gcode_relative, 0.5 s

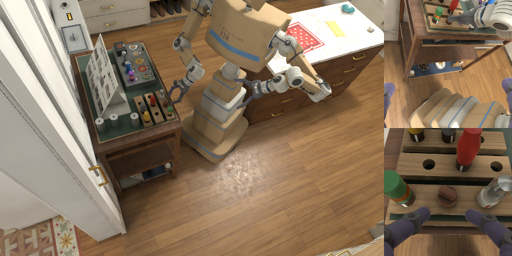R 510 -106 963, 54 -30 -79, -48 -88 1, 42, tips 0 -30 146, 0 29 146. L 355 222 1148, 26 -69 -67, -61 -66 44, 126, tips 0 75 146, 0 -74 147. Base. Camera 1260 525 2224, -45 -28 -85, -63 77 8

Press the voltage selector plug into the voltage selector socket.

T1 G91 G1 X25.8 Y-12.2 Z-28.4 A0.2 B-0.2 C0.0 S42.0
